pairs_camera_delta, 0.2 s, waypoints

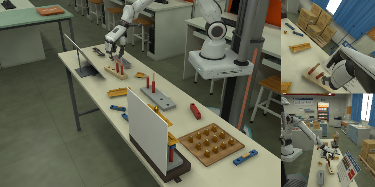R -154 -232 1643, -2 87 49, -77 30 -56, 21, tips 21 37 177, 21 97 178, 9 62 105, -14 57 94, -30 55 85. Base. Camera 781, -2 -86 -52

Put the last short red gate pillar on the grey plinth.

position x=+1 y=+21 z=+13 rotation rx=+0.0 ry=-0.1 rz=+0.0 grip=+1 thumb thumb_x=+0 thumb_y=+0 thumb_z=+0 index index_x=+0 index_y=-1 index_z=+0 middle middle_x=+0 middle_y=+0 middle_z=+0 ring ring_x=+0 ring_y=+0 ring_z=+0 little little_x=+0 little_y=+0 little_z=+0 | base forward=+0 left=+0 turn_left=+0.0
